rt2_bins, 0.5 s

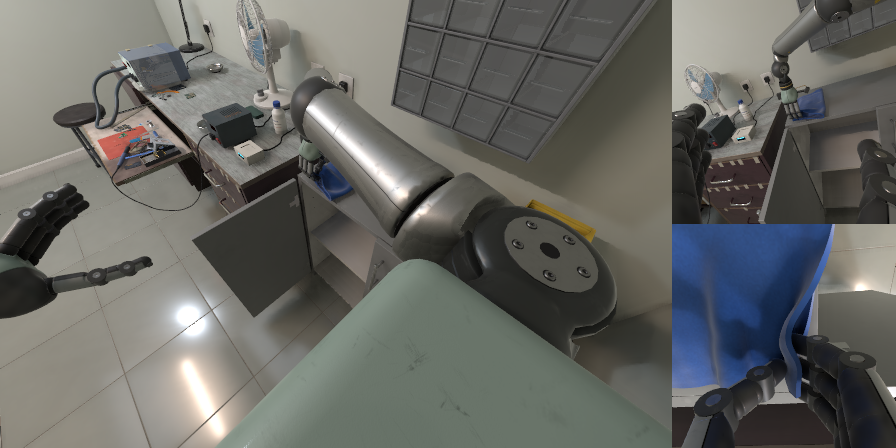R 661 -481 830, 4 -3 -100, 0 100 -3, 1, tips 0 -6 144, 23 10 147, 0 12 148, -23 10 147. L 528 50 1088, 22 -97 -8, -89 -16 -43, 126, tips 0 76 145, 23 -74 147, 0 -74 147, -23 -74 147. Camera 110 -53 1391, 45 -44 -78, -69 -72 0

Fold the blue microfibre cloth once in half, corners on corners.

0 128 128 136 146 128 128 255 128 128 128 128 128 128 128 128 128 128 128 128 128 128 128 128 128 128 0 128 128 128 128 128 128 128 128 128 128 128 128
